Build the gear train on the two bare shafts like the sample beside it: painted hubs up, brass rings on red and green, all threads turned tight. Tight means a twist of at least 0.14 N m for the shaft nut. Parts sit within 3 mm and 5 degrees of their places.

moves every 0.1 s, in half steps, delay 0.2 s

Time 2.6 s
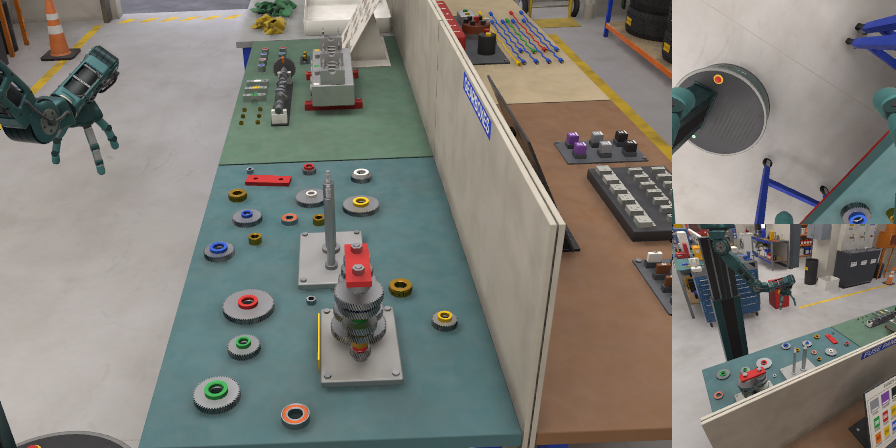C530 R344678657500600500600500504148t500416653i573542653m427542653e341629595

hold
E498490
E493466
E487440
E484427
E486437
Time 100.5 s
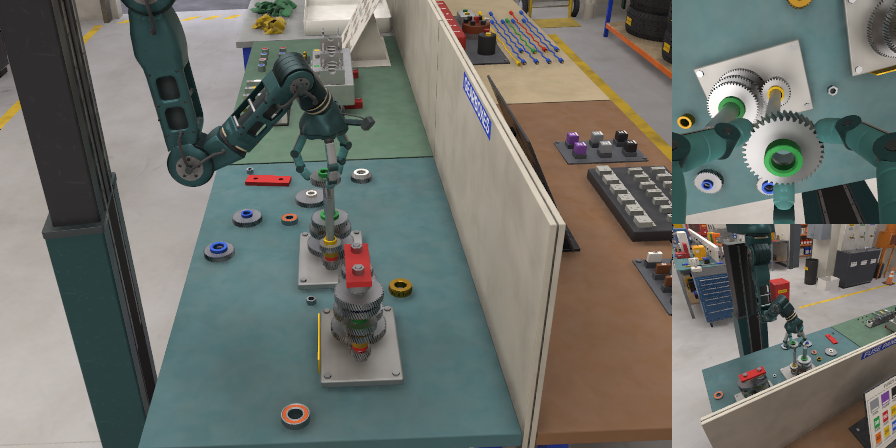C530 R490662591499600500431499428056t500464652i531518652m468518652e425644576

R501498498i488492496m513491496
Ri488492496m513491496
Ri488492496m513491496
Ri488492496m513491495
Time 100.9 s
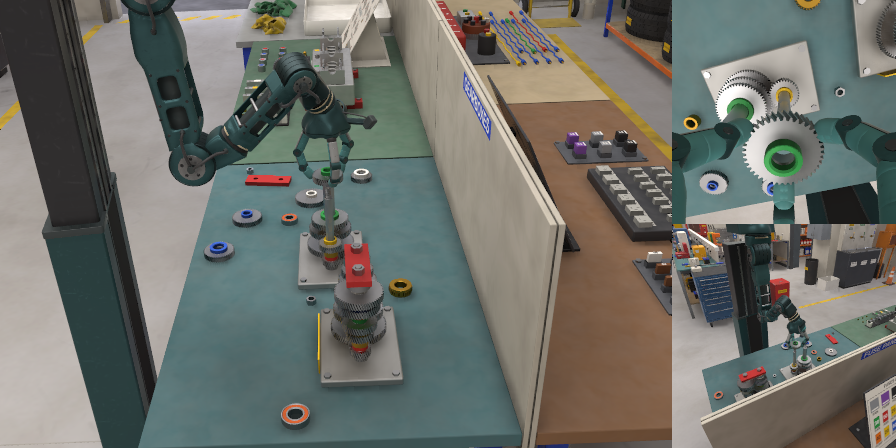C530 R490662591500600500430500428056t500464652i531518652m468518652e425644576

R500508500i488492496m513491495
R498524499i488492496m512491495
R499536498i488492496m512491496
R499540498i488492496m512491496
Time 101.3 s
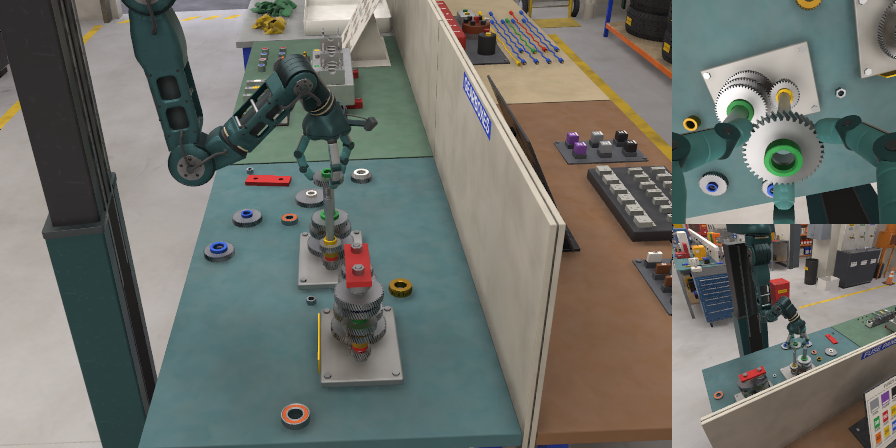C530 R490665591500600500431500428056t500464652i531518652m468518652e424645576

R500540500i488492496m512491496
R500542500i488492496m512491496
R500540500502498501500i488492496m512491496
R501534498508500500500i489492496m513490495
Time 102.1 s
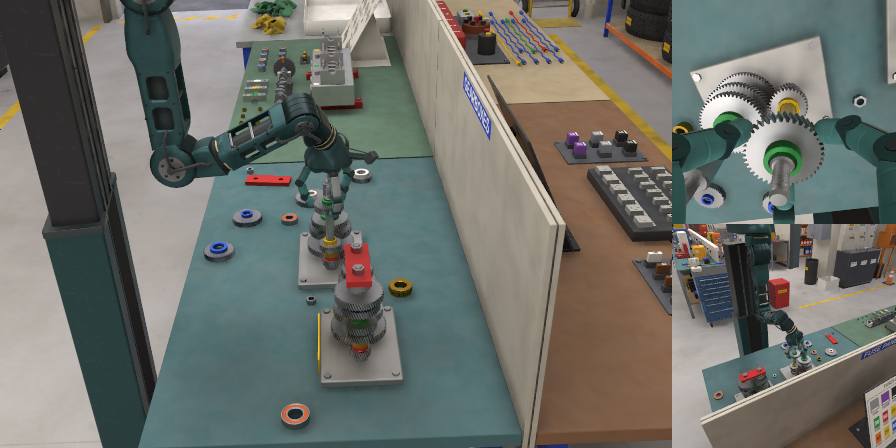C530 R490681591496599515431508428056t500464652i530518651m468519652e417645576

R501522496533500510500i490492497m513489495
R501524496533500510500i490492497m514489495
R501522496533500510500i489492497m513489495
R502518494531500509500t500510497i495495499m513489495
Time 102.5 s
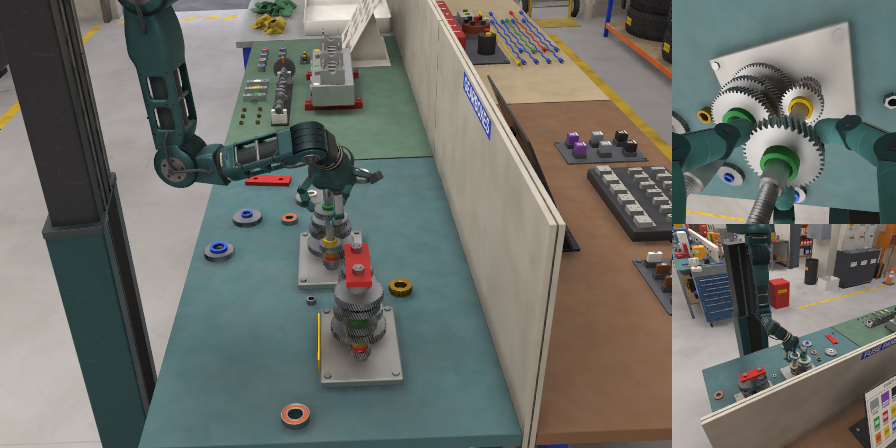C530 R490685591490593535430518431053t500464652i527516650m468518652e420645575

R502522494525500508500i499498500m513489495
R502530494515500505500t500508498i503500501m510490496
R501538496508500502500t500504499i502501501m505495499
R503540497t500501500i500500499m500500501
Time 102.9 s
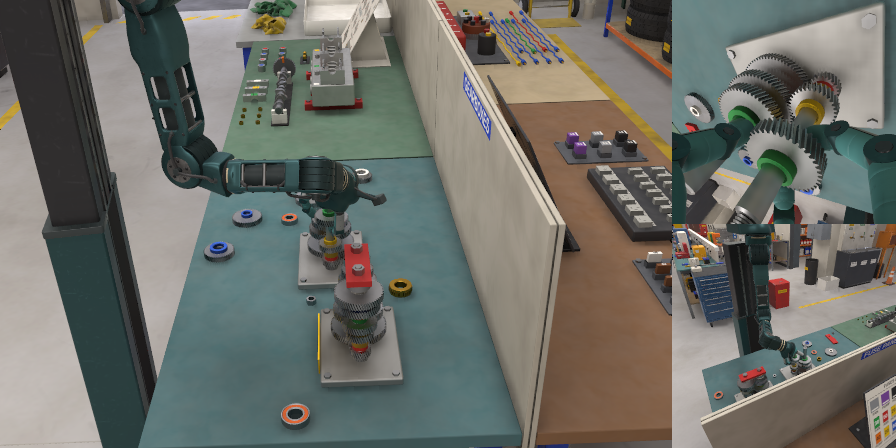C530 R490691591485584552428527435049t500464652i523513650m468518652e425644573

R502530494t500499500i500500499m499501500
Rt500498500i501501500m499501500
R501500496i502501500m499501499
Rt500498500i502501500m498501500
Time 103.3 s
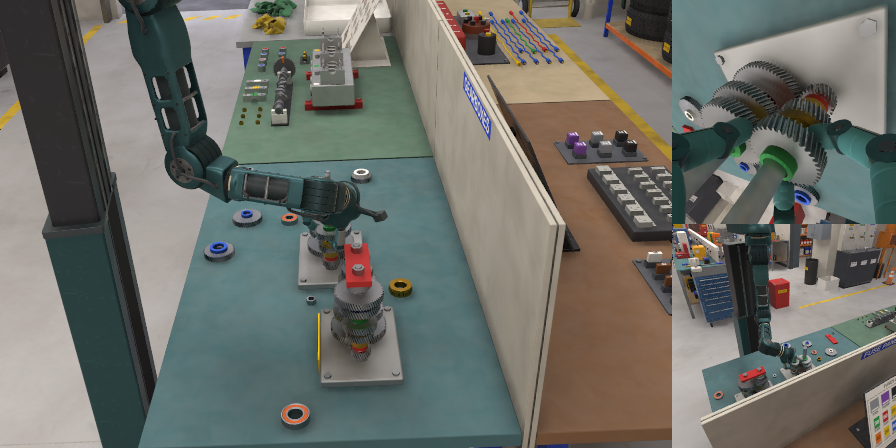C530 R490697590484584553428527436054t500462652i525515650m466519652e426644572

R501500498t500492500i512507501m494504500
R501500498t500493500i514508501m495503500
Ri515508501
hold
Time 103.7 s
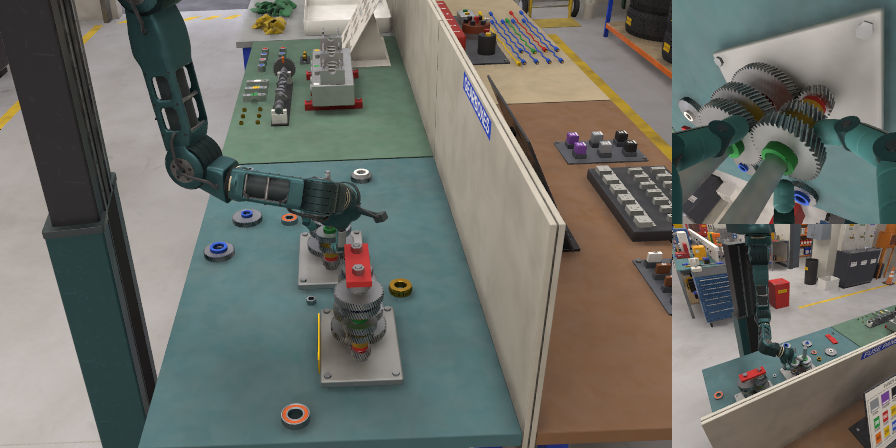C530 R490697590485584553428527436070t500456652i536521651m462522652e426644572

R498500499i501501500
Ri497499500
R500500500
Ri498499501
hold
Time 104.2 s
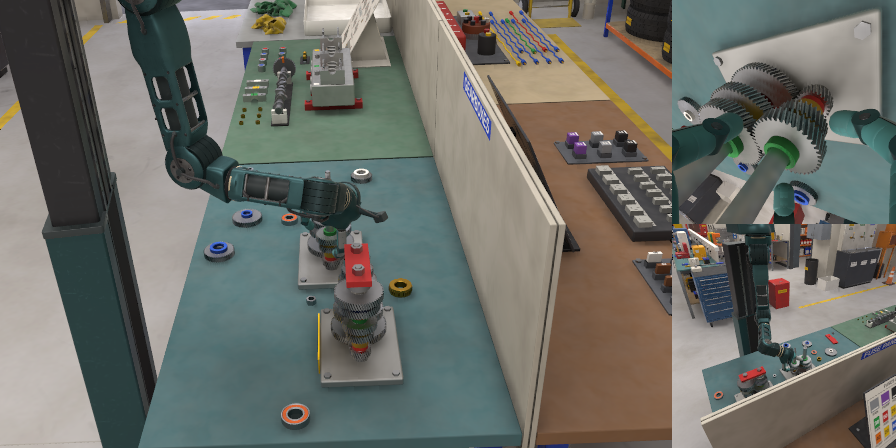C530 R490697590485584552428527436075t500455652i541524652m461523652e426644572

R502490492t500504500i496498500m504498500
R506470481498500499500
R513462472490500497500t500504500i496497500m504498500
R517472472479498494500t500504500i496498500m504498500
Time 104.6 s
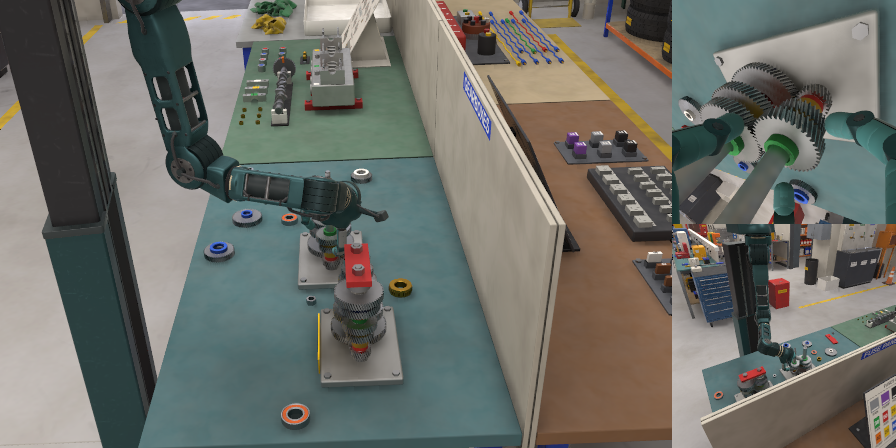C530 R491693587485585551429526435068t500458652i537521652m464521652e427644572

R523486473466498490500t500504500i496498500m504498500
R530500476454498486500t500502500
R545512474450500485500t500506499i492495498m508495498
R564520467452502485500t500501500i499499500m501499500
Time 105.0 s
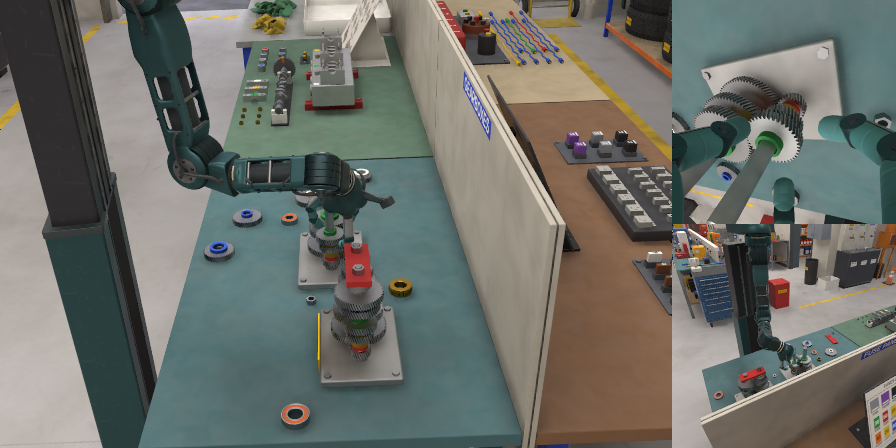C530 R496691581491595530431515429060t500462652i534519652m467519652e427644572

R581532466464504489500t500505500i494496499m506496499
R590546471477506493500t500498501i503501501m497502501
R589552477489508497500
R580550485494508498500
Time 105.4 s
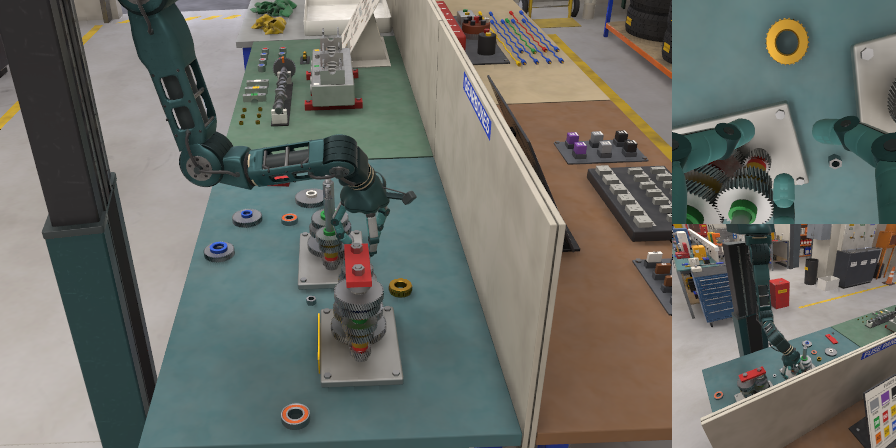C530 R516699573499600501429500430053t500465652i530517652m471517652e437643572

R559542491497506497500
R533534495499504498500
R513524498
hold
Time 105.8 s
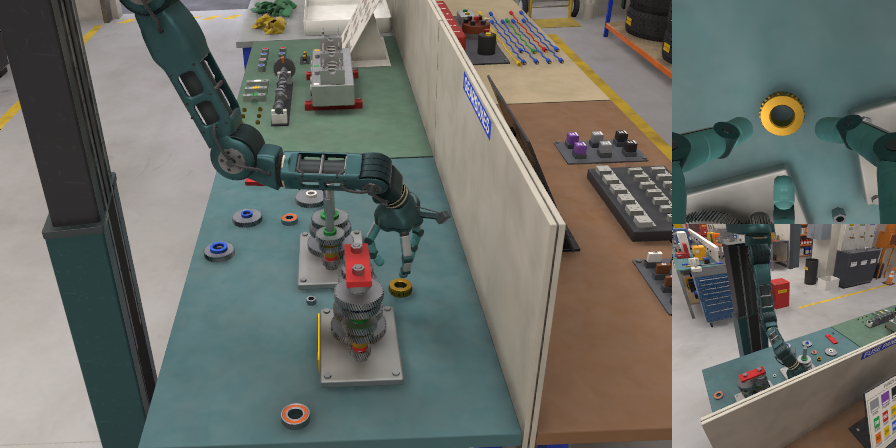C530 R526707571499600499426499432057t500463653i532519652m468518652e449638570

R500502500
hold
hold
R500516500502502501500
R500534500
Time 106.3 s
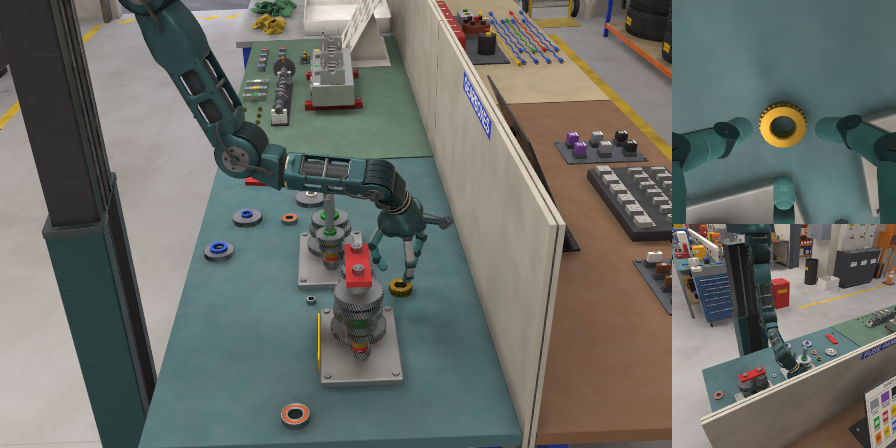C530 R527709571500600499426500432058t500463653i532519652m468518652e450638570

R500542500
R500540500
R499532502
R500522500
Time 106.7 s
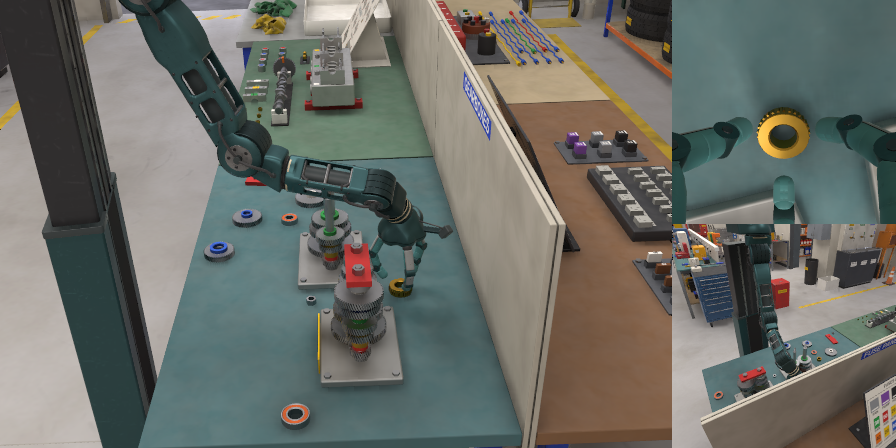C530 R527716571499600500426500433058t500463653i532519652m468518652e453637569

R500510500
hold
hold
Rt500506500i496497500m505497500
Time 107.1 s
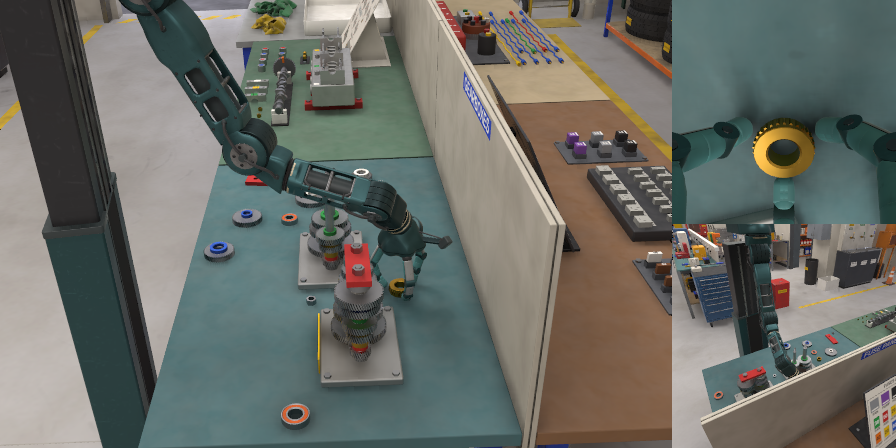C530 R527720571500600500426500433058t500463653i532519652m468518652e454636569

Rt500511500i491495500m509495500
Rt500512500i490494500m510494500
Rt500501500i498499500m502499500
Rt500506497i493496497m508495496
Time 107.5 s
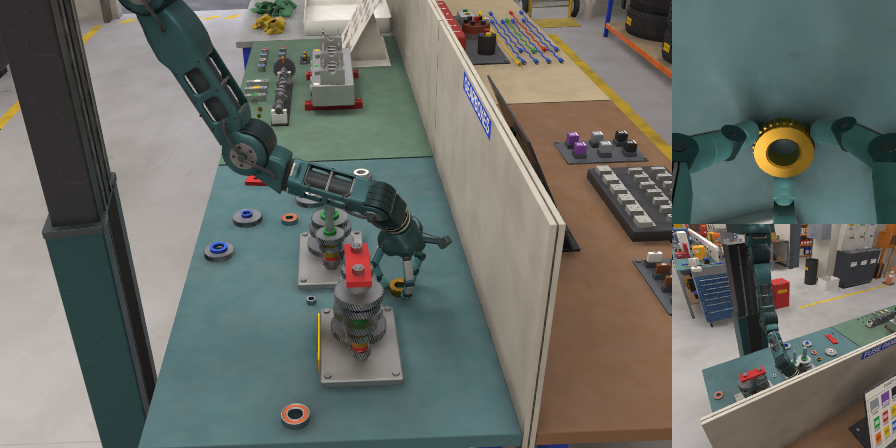C530 R527720571500600500426500433044t500471653i527515653m473515653e454636569

Rt500512494i485491492m516491492
Rt500516493i481489490m520489490
Ri482489491m519489491
hold
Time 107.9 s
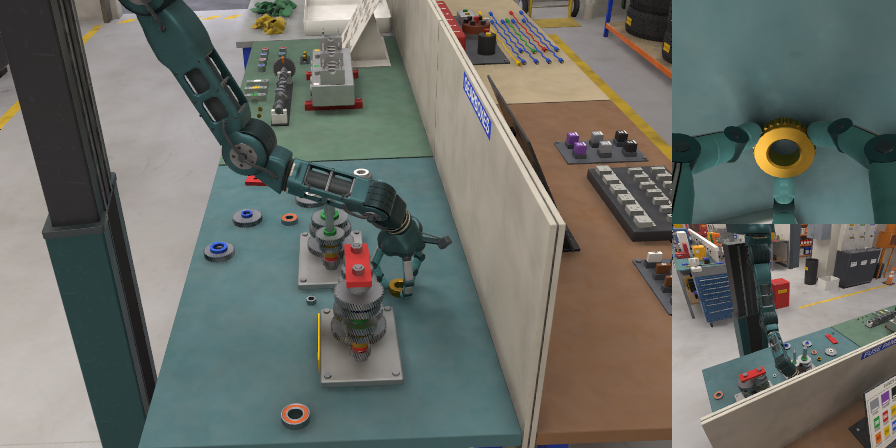C530 R527720571500600500426500433042t500472652i525515652m475515652e454636569

Ri482490492
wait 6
R499478502
R497458510500498500500
R487446528500494500500
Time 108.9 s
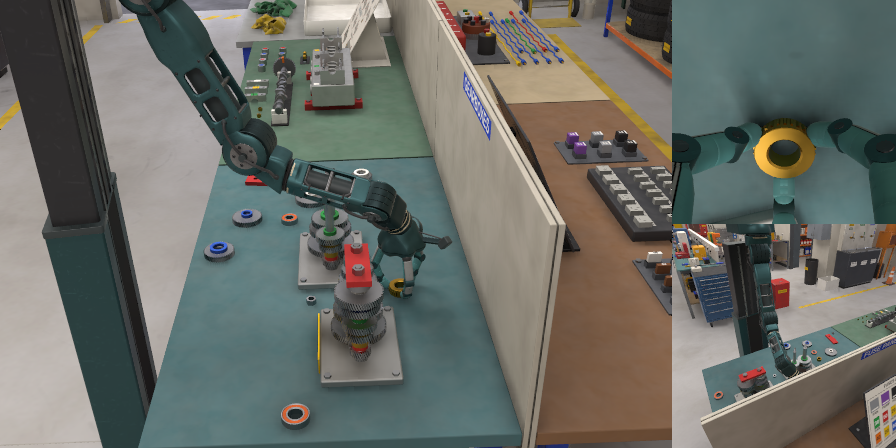C530 R527720571500600500426500433042t500472652i525515652m475515652e453637569

R475438547500492500500
R465426560500492500500
R458418569500490500500
R454412570500490500500
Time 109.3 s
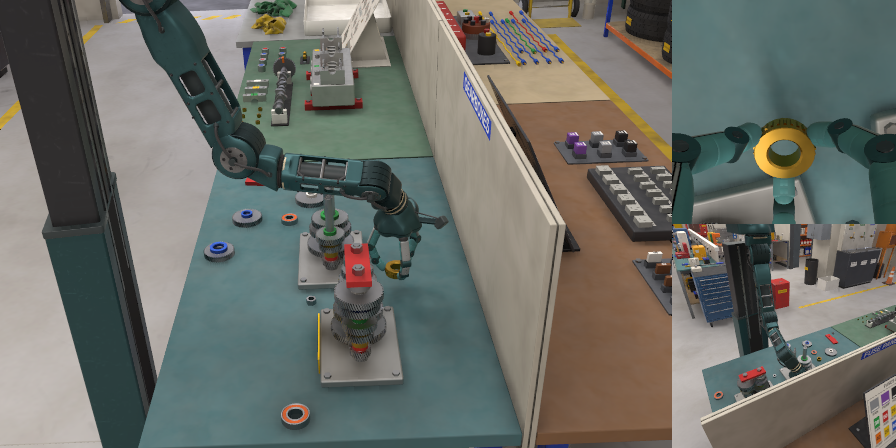C530 R523707578500600500429500430042t500472652i525515652m475515652e444641573

R451410565500490500500
R450406556500488500500
R446402548501488502500
R444398539501490502500
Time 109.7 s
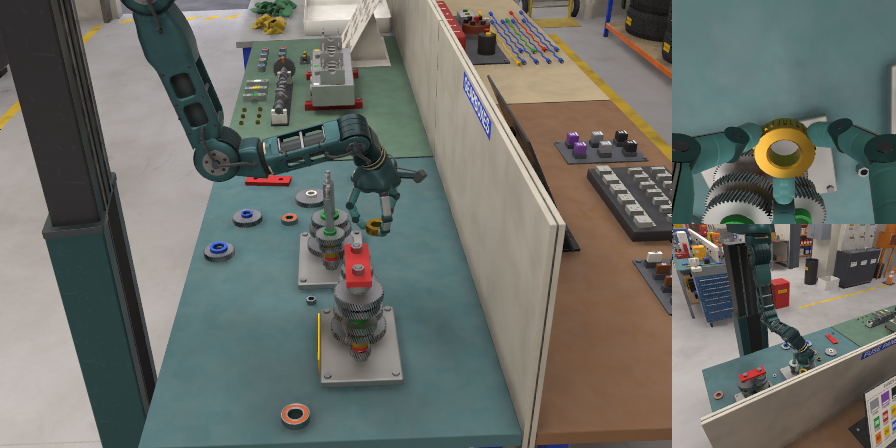C530 R513688593501600500434500425042t500472652i525515652m475515652e435643577

R444400533502490501500
R443418537501492502500
R441440543
R449470539499498502500
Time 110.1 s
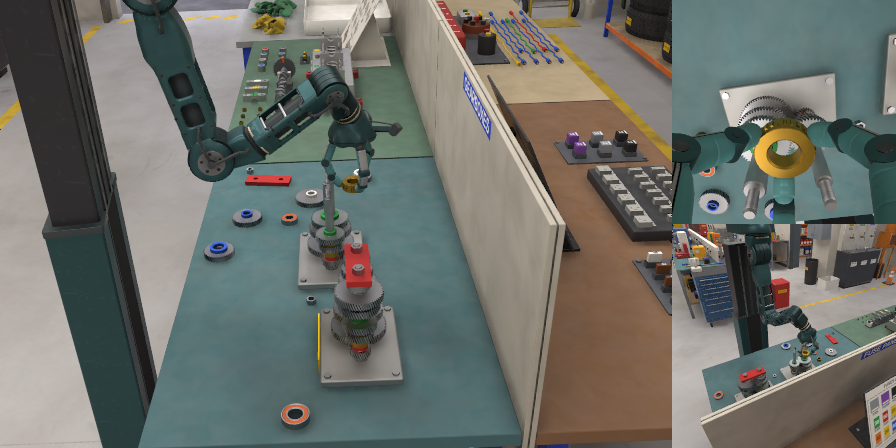C530 R500667601501600500440501420042t500472652i525515652m475515652e433643578

R462492530
R480500519
hold
hold
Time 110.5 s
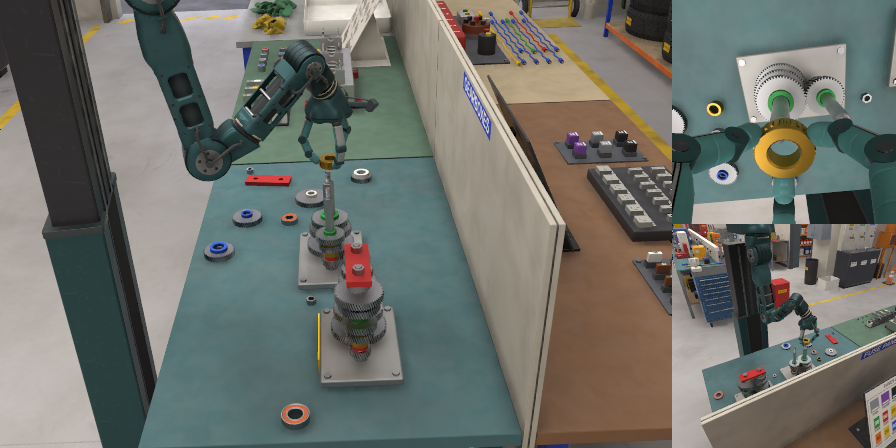C530 R490661609500600500441500419042t500472652i525515652m474515652e430644579

hold
hold
hold
R498500501
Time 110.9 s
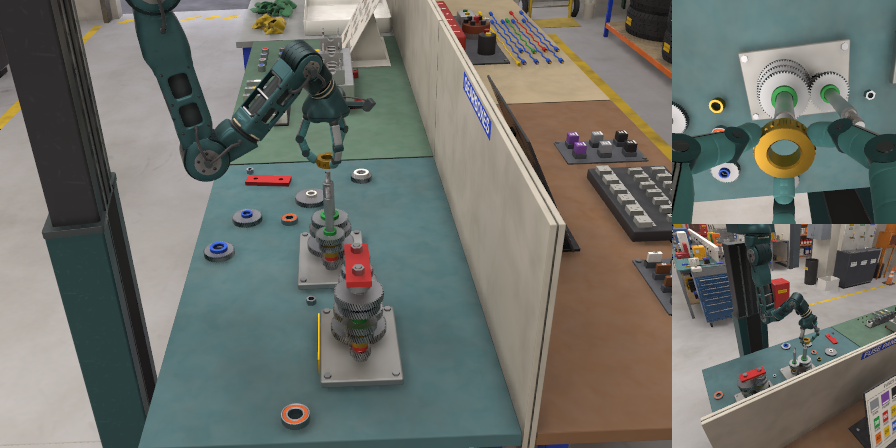C530 R490661609499600500441500419042t500472652i525515652m475515652e430644579

hold
R500500500
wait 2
R501516498
R499532498
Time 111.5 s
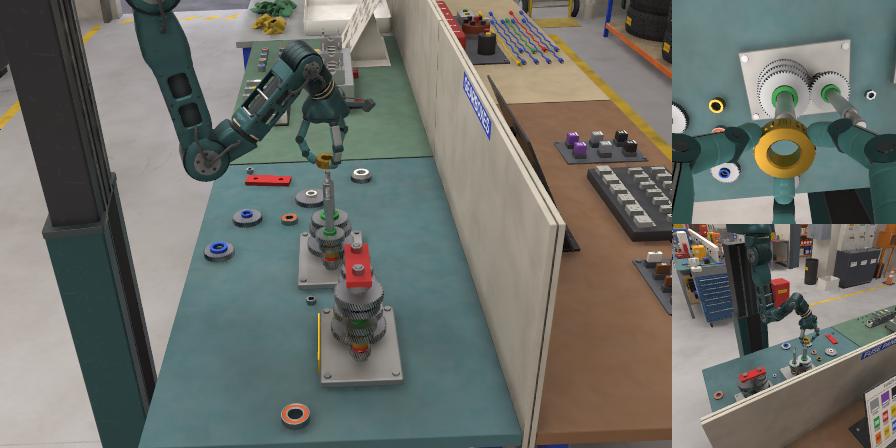C530 R490662609499600500441500419042t500472652i525515652m475515652e430644579

R498538499501500498500
R500540500
R500540500
R500542500
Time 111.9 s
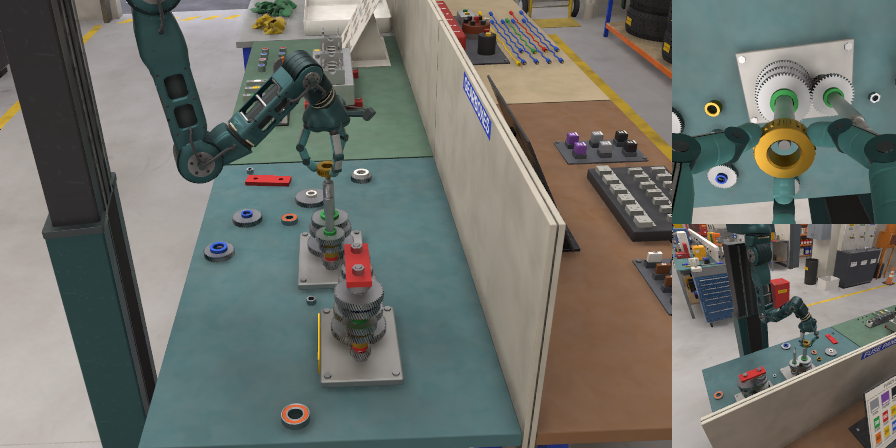C530 R490670609500600500441500419042t500472652i525515652m475515652e425644578

R498550499
R500560500
R500562500
R500560500t500510496i486492494m514491494
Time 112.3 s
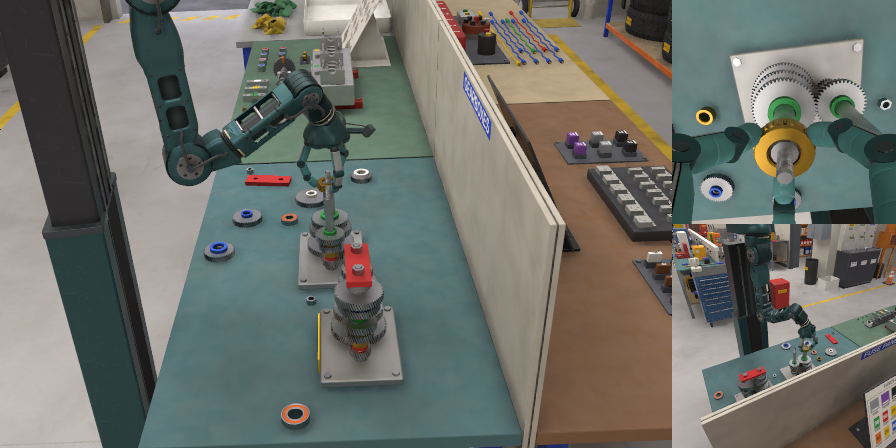C530 R490679609500600500441500419042t500472652i526515652m475515652e420645576

R500546500t500503499i495497499m505497499
R500530500t500499500i501500500m499500500
R500514500t500499500
Rt500499500i501501500m499501500
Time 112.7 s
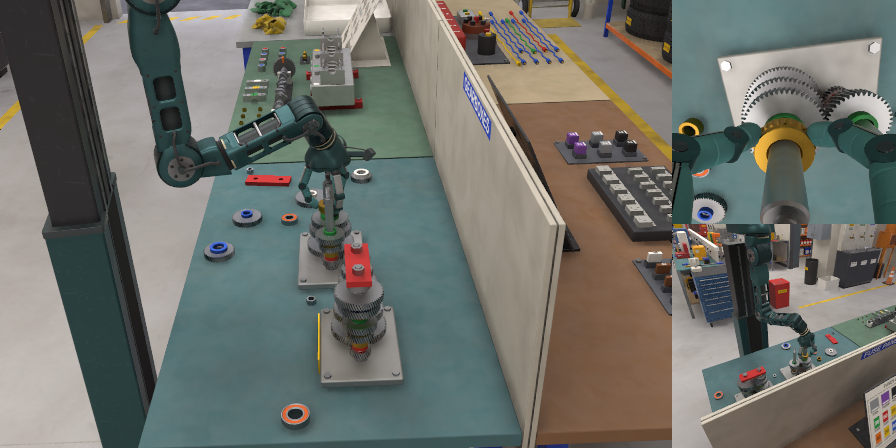C530 R490691609500600500442500419043t500471652i526515652m474515652e417645575

Rt500498500i502501500m499501500
Rt500494500i504503500m496502500
Ri505503500m496503500
Rt500499500i500500501m499500500
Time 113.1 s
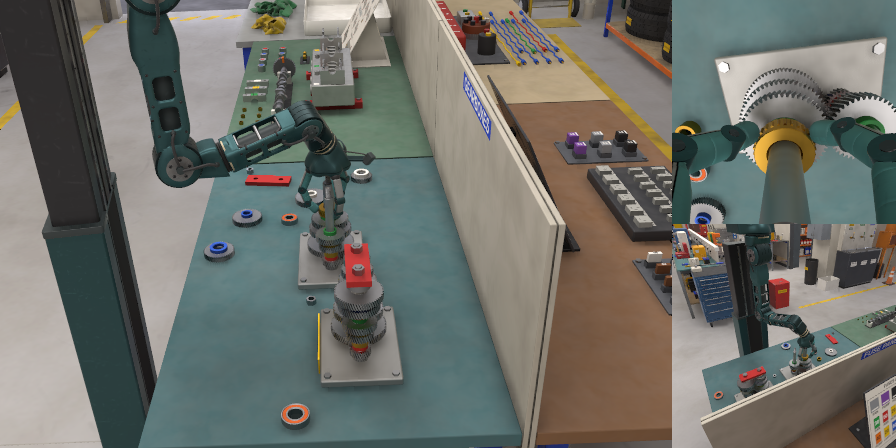C530 R490692609500600500442500419050t500467652i529517652m471517652e417645575

R500486500t500504500i496498500m504498500
R502462501m504498500
R509458511498498499500t500504500i496497500m504498500
R516470524494496498500t500501500i497498499
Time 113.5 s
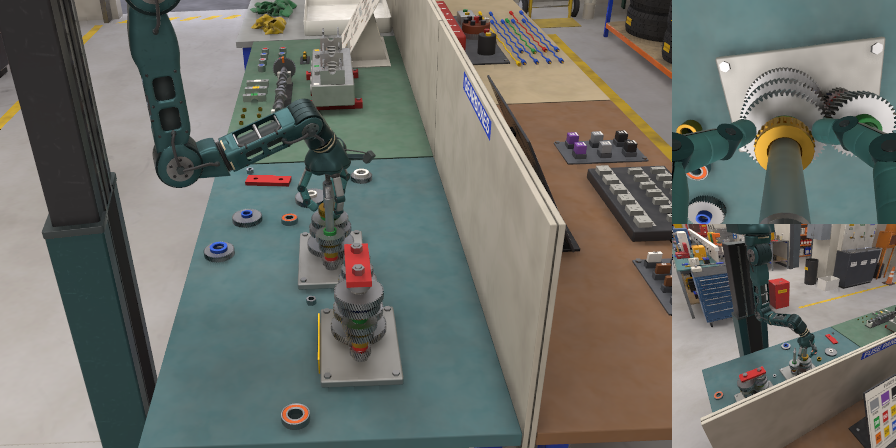C530 R490688609500600500441500419048t500468652i528516652m472516652e418645576

R519490539498492493500t500507498i490494497m509495497
R519510554506488487500t500501500i498499500m502499500
R508518563509494492500t500506498i492496497m508495497
R491514570507504504500t500498502i504502502m497502502
